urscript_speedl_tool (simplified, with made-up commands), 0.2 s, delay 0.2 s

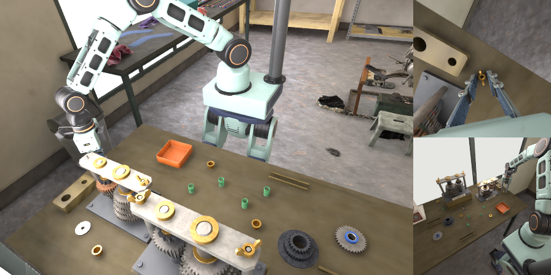R -407 624 608, 0 100 0, -27 0 96, 29. Base. Camera 649, -5 64 77, 100 7 0

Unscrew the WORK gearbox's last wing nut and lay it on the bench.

speedl(in_tool([-0.013, -0.021, -0.193, 0.00, 0.00, 0.09]), a=5)
rq_move(201)
set_base([0.000, 0.000, 0.00])
